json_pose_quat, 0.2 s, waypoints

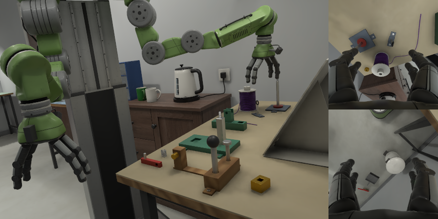R 460 -315 80, 0 0 -100, 57 82 0, 126, tips 18 -74 147, 18 74 147, -18 74 147, -18 -74 147. L 379 595 166, -11 4 -99, -18 -98 -2, 116, tips 18 66 147, 18 -65 147, -18 -64 147, -18 64 147. Base. Camera 1053 -365 322, -82 52 -22, 55 82 -12
{"right": {"position": [0.460, -0.315, 0.080], "rotation": [0.001, 0.297, 0.955, 0.001], "gripper": 0.126, "thumb": [0.018, -0.074, 0.147], "index": [0.018, 0.074, 0.147], "middle": [-0.018, 0.074, 0.147], "ring": [-0.018, -0.074, 0.147]}, "left": {"position": [0.379, 0.595, 0.166], "rotation": [0.015, -0.994, 0.088, 0.055], "gripper": 0.116, "thumb": [0.018, 0.066, 0.147], "index": [0.018, -0.065, 0.147], "middle": [-0.018, -0.064, 0.147], "ring": [-0.018, 0.064, 0.147]}, "base": [0.000, 0.000, 0.000]}

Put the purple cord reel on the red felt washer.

{"left": {"position": [0.333, 0.587, 0.167], "rotation": [0.000, -0.998, -0.055, 0.024], "gripper": 0.115, "index": [0.018, -0.066, 0.147], "middle": [-0.018, -0.065, 0.147], "ring": [-0.018, 0.065, 0.147]}}
